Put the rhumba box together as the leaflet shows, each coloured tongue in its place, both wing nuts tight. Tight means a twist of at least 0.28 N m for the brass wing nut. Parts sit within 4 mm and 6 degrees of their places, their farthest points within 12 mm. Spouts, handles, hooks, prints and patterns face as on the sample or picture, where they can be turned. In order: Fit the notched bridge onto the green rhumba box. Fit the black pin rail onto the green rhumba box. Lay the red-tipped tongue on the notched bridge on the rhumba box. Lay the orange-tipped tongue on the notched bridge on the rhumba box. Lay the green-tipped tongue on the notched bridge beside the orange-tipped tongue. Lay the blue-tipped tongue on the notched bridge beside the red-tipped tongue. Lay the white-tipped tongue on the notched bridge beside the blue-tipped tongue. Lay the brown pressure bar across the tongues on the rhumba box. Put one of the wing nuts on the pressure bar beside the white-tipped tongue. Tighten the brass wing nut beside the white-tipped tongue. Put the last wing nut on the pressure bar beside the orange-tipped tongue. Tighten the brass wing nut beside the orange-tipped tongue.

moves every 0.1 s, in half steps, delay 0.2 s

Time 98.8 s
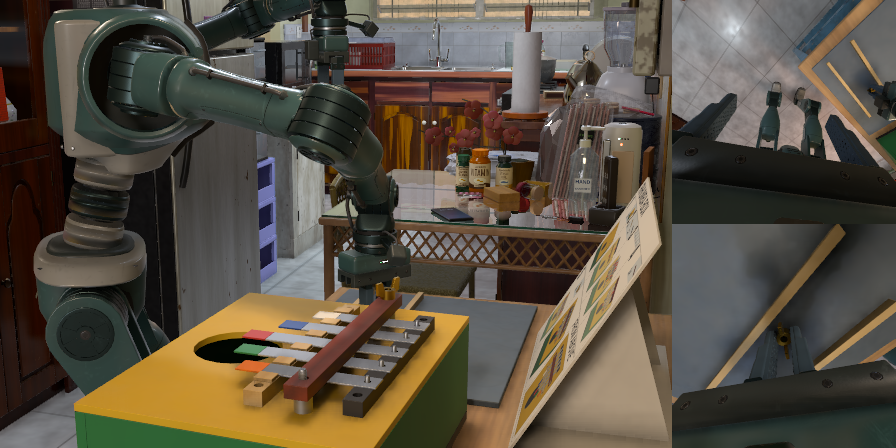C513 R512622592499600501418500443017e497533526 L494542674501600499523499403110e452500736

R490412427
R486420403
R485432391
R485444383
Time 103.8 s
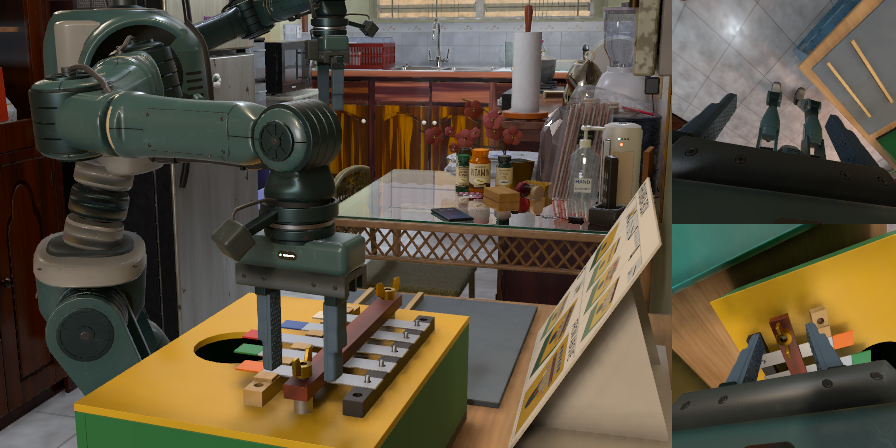C513 R492582447500600500409500542053e430527489 L494542674501600499523499403110e452500736

R456486481500488500500
R453496486500476500500
R458500505500472500500
R470502528500470500500
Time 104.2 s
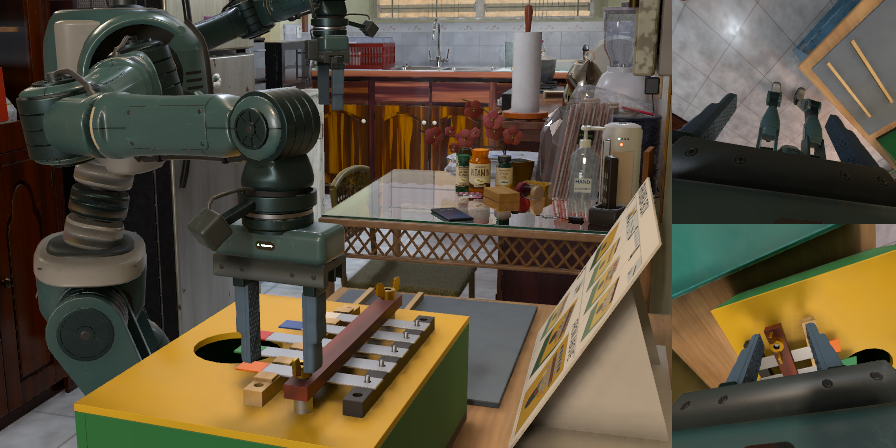C513 R484579444500600500407500536053e424528490 L494542674501600499523499403110e452500736

R489502543500470500500
R508500548500472500500
R529500536500472500500e506504500
R541500515500470500500e530504496
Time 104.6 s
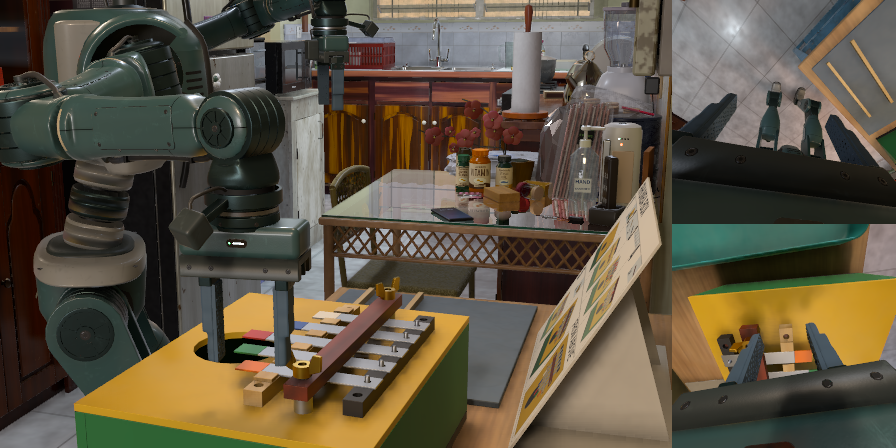C513 R479579449501600499401501517053e417529491 L494542674501600499523499403110e452500736

R543500485502470500500
R537500457502472500500
R519500440500472500500
R499500438498470500500
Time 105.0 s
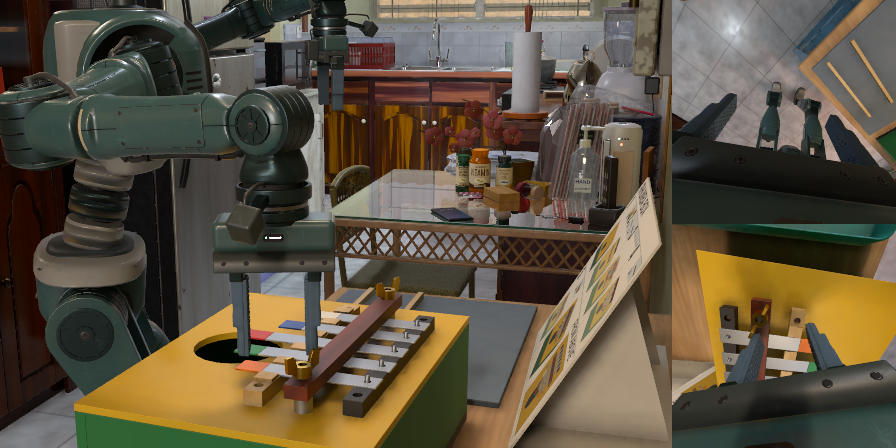C513 R487579452500600500400500494053e422529490 L494542674501600499523499403110e452500736

R480502449498472500500
R466502471500472500500
R458500499500472500500
R460500523498472500500e440514505
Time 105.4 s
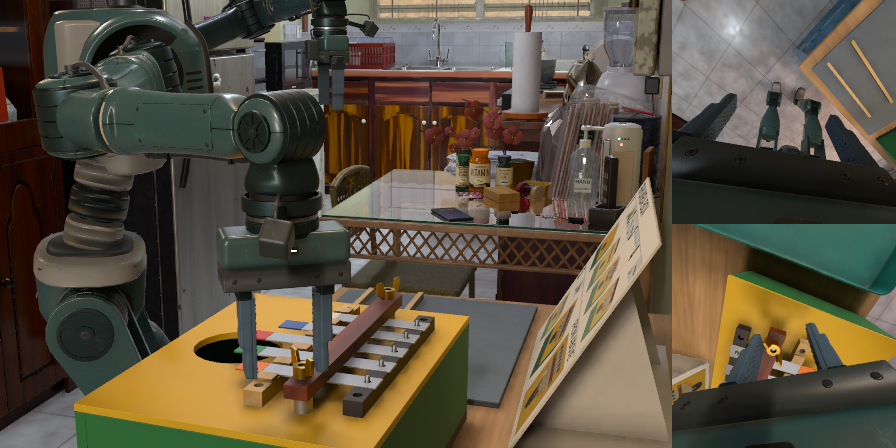C513 R487580439500600500405500470053e430526489 L494542674501600499523499403110e452500736

R475500540498472500500e444514506
R494500547500470500500e462506505
R519500537502470500500e496502500
R541500517502472500500
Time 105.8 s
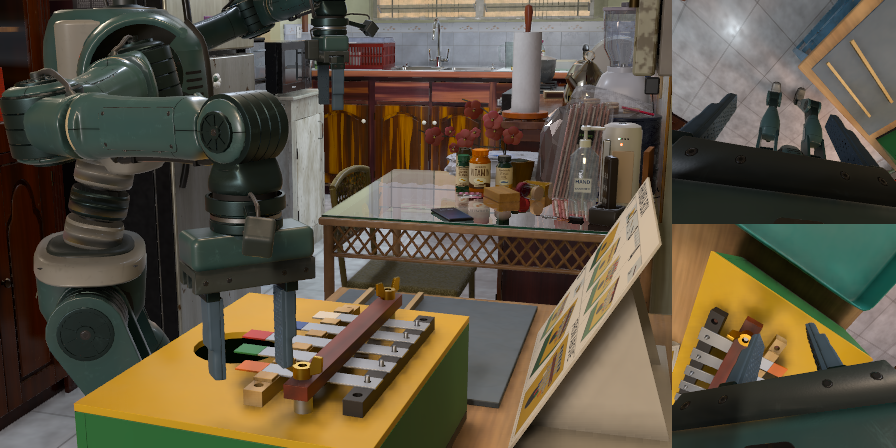C513 R480580445500600499413500450053e419528490 L494542674501600499523499403110e452500735

R554500492500472500500
R554500470500470500500
R541500455500470500500
R522502446500472500500
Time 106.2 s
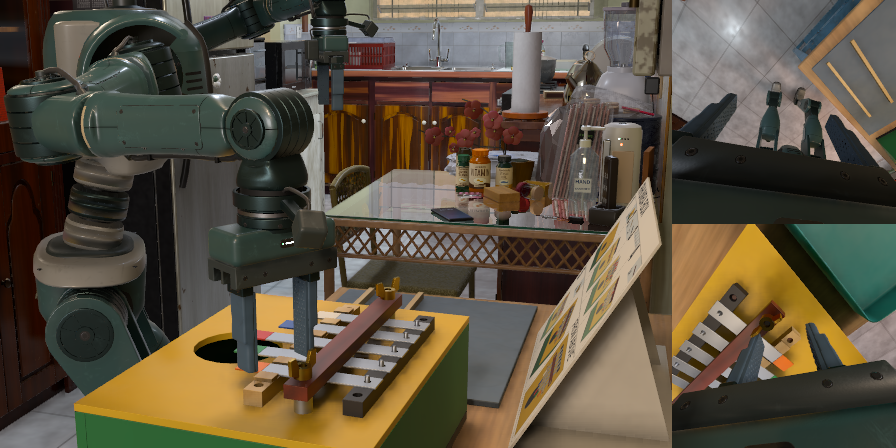C513 R487580447500600500425500434052e426527489 L494542674501600499523499403110e452500735

R494502452500472500500
R471500468498472500500
R455500492498472500500
R451500514500472500500e434516499
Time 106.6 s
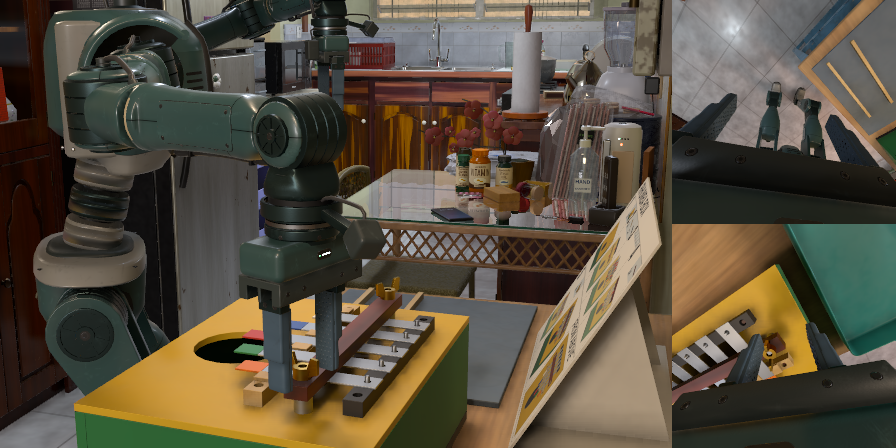C513 R492580437500600501442501419053e439525489 L494542674501600499523499403110e452500736

R464500531500472500500
R487500541500470500500
R517500537500470500500
R536500529500474500500
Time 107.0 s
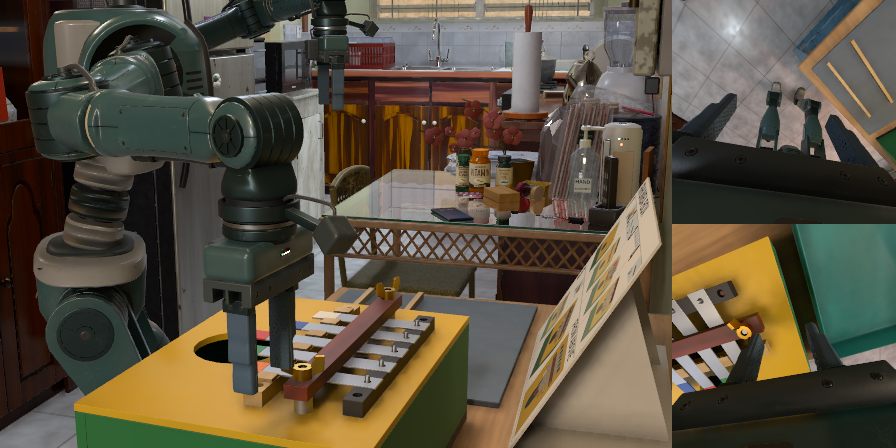C513 R483580439500600500461500408053e428527489 L494541674501600499523499403110e452500735

R532500528500484500500
R516500527
R515506513
R520510498
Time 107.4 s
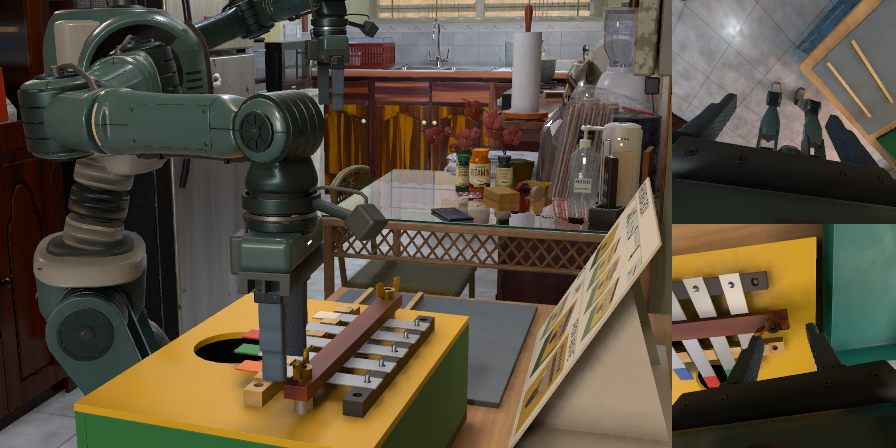C513 R489580446500600499479499402053e427527489 L494542674501600499523499403110e452500736

hold
R504502498
hold
hold
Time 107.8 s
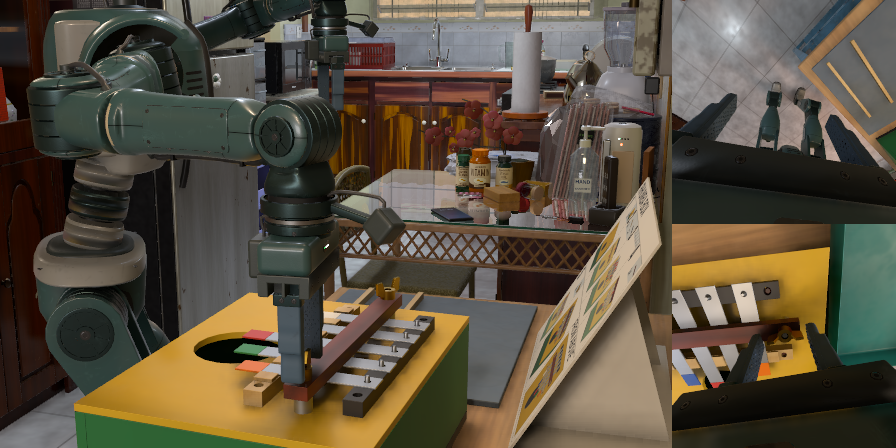C513 R492581447500600499479500402053e430526489 L494542674501600499523499403110e452500736

R500500500500500500477
hold
hold
hold
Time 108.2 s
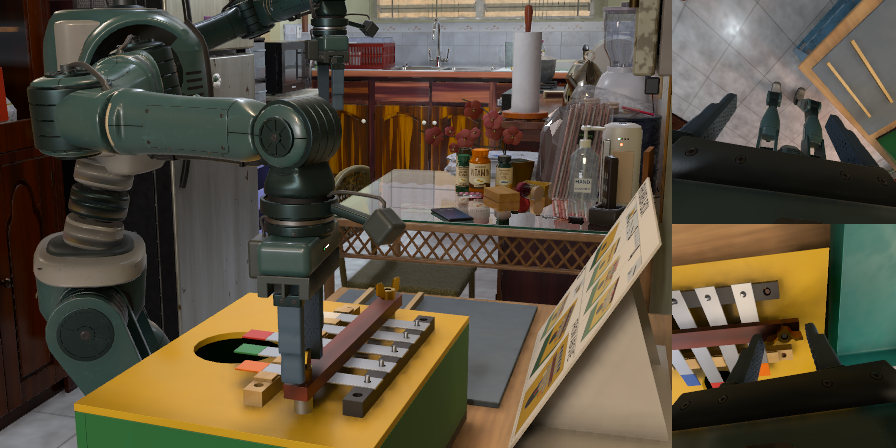C513 R492581447500600499479500402047e430526489 L494542674501600499523499403110e452500736

R500500502502504500500
R500500502502526500500
R500500502502550500500e502504500
R500500502502560500500
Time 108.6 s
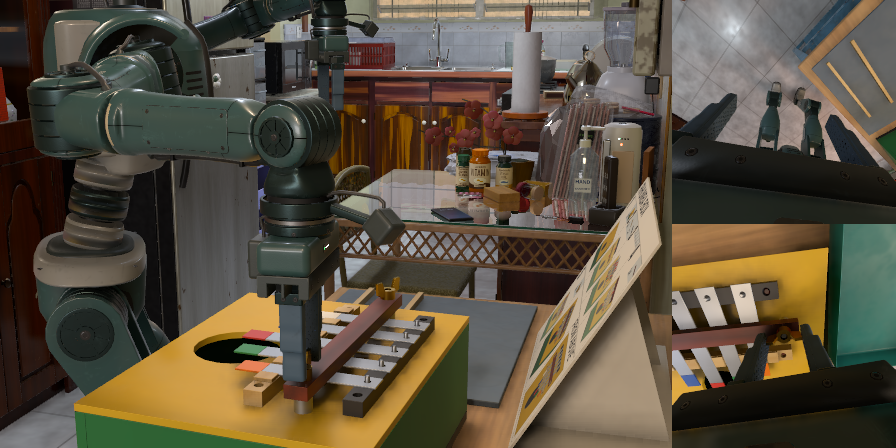C513 R492581447500600499475499403040e430526489 L494542674501600499523499403110e452500736

R500500502502562500500
R500500502502562500500e504506500
R500500502502560500500
R500500502500548500500
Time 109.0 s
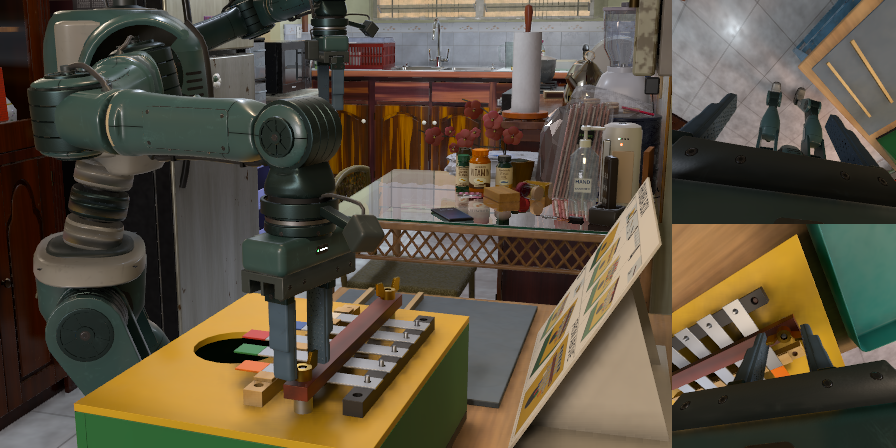C513 R492581447500600499439499420040e430526489 L494542674501600499523499403110e452500736

R500500502500536500500
R500500502500522500500
hold
hold
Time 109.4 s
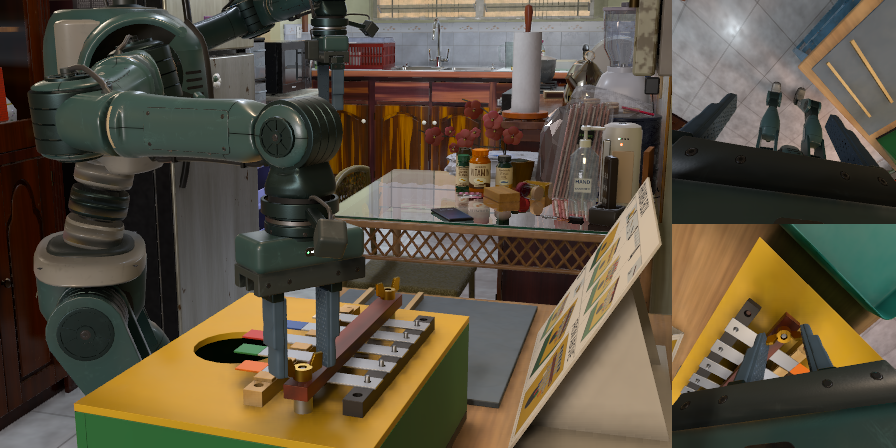C513 R492581447500600499415500447040e430527489 L494542674501600499523499403110e452500736

R500500502500502500510
R500500502500502500509
R500500500
hold
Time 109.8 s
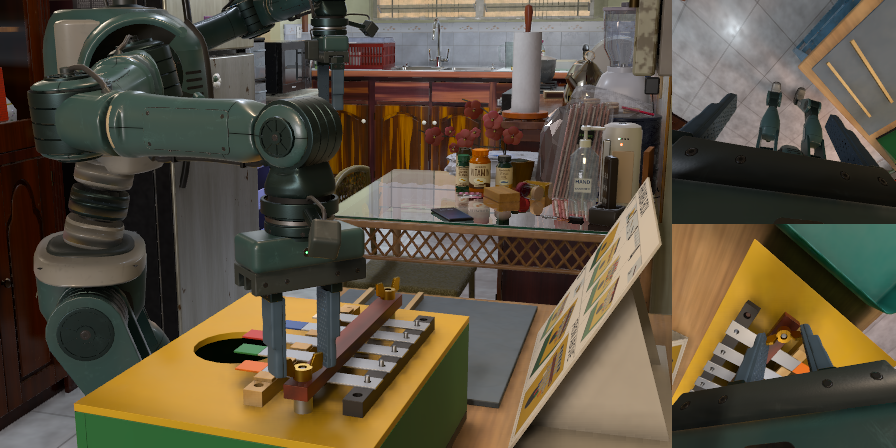C513 R492581447500600499414500449048e430527489 L494542674501600499523499403110e452500736

R500496498
R500478500
R500454500
R500426500
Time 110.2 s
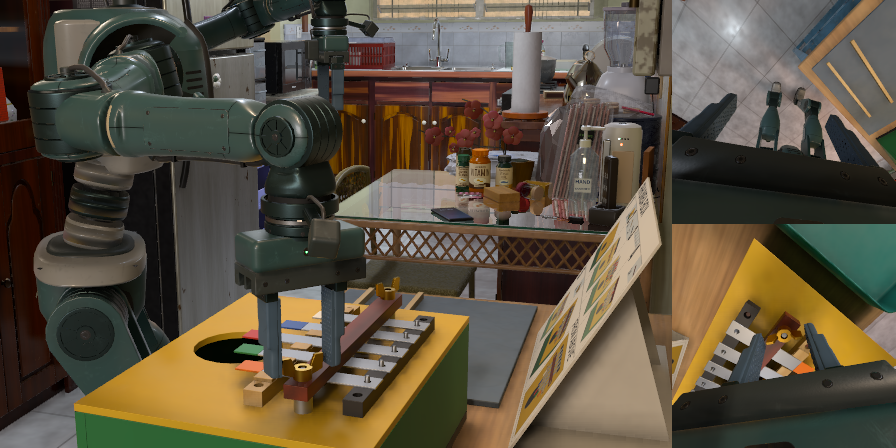C513 R492581447500600499413500450049e430527489 L494542674501600499523499403110e452500736

R500410500e516494499
R500422502
R500446500
R500474500
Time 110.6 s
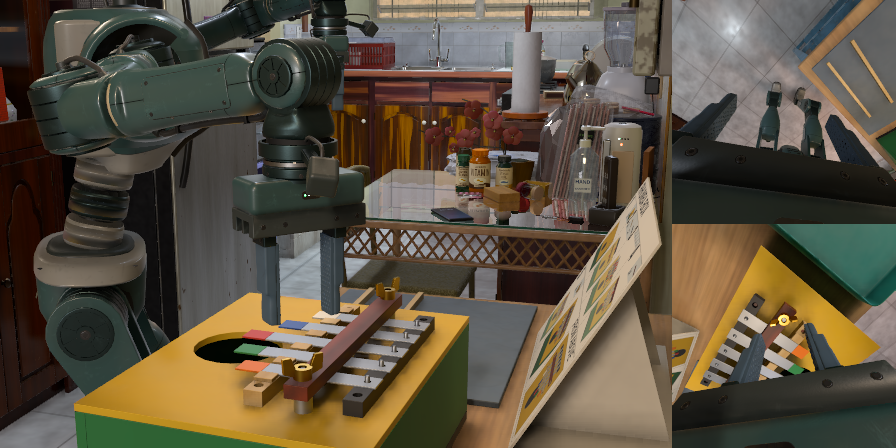C513 R492566447500600499413500450049e431525489 L494542674501600499523499403110e452500736

hold
R502500500
hold
hold
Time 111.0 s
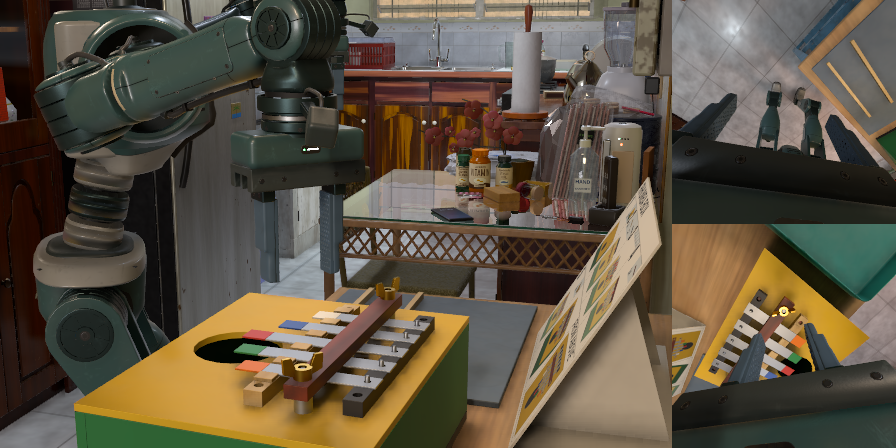C513 R491559447500600499413499450049e433524489 L494542674501600499523499403110e452500735

hold
hold
hold
hold
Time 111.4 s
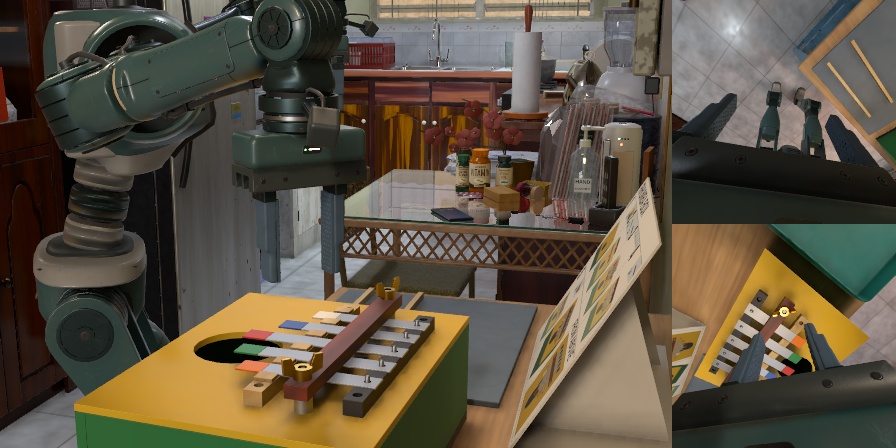C513 R492559447500600499413499450049e433524489 L494542674501600499523499403110e452500735

hold
hold
hold
hold
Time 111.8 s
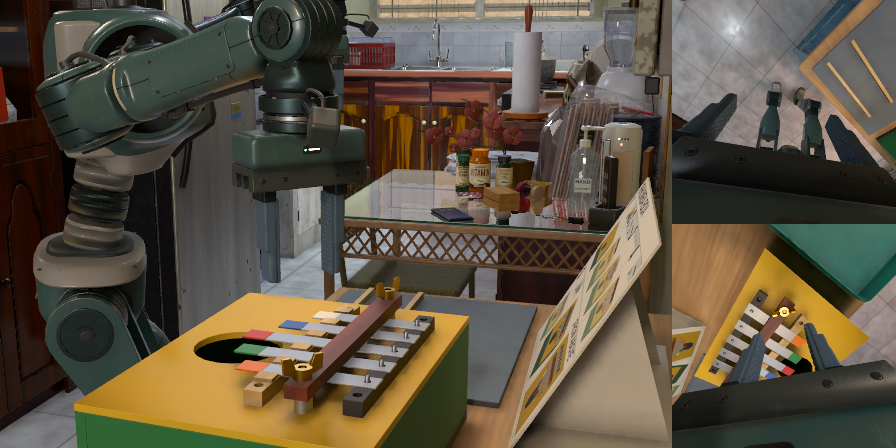C513 R492559447500600499413499450049e433524489 L494542674501600499523499403110e452500735

done
